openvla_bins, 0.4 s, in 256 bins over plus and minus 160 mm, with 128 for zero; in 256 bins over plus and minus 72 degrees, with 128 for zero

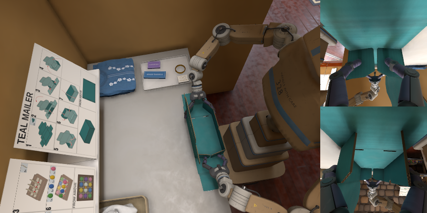R 236 51 1182, 17 96 21, 99 -17 -1, 126, tips 0 -87 137, 0 83 140. L 277 272 1068, -6 -37 93, -98 18 0, 56, tips 0 35 145, 0 -38 145. Base. Camera 1942, -9 -45 -89

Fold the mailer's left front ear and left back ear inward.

128 128 128 128 128 128 255 128 121 124 128 138 124 128 128 128 128 128 128 109 128 132 129 128 122 129 128 128 128
